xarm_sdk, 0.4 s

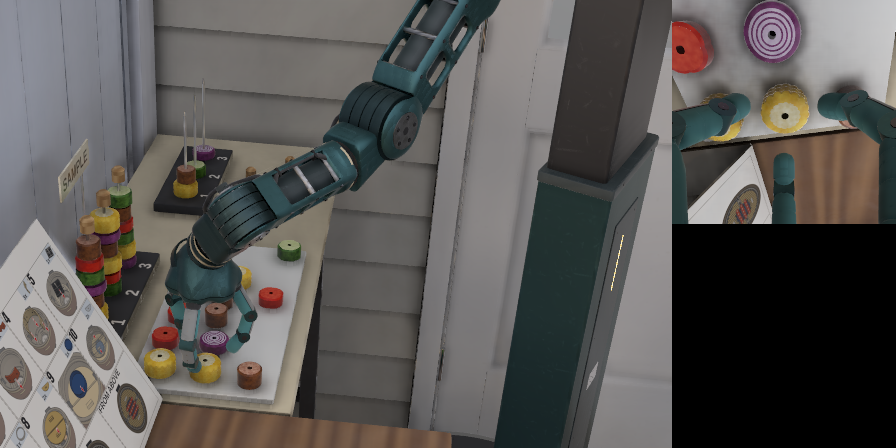R 244 478 60, 0 0 -100, -97 23 0, 58, tips 0 -37 152, 33 19 152, -32 19 153. Base. Camera -451 1400 894, 42 -77 -48, -86 -51 6
arm.set_servo_cartesian([243.9, 478.1, 59.8, -179.9, 0.0, -103.2])
arm.set_gripper_position(335)
arm.move_thumb(0.0, -37.4, 152.2)
arm.move_index(32.6, 18.8, 152.3)
arm.move_middle(-32.2, 18.6, 152.6)
base.move(0.0, 0.0, 0.0)

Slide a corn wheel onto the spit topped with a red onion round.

arm.set_servo_cartesian([244.2, 477.8, 43.1, -179.9, -0.1, -103.2])
arm.set_gripper_position(284)
arm.move_thumb(0.0, -33.4, 152.2)
arm.move_index(28.6, 16.8, 152.3)
arm.move_middle(-28.2, 15.6, 152.6)
base.move(0.1, 0.0, 0.0)
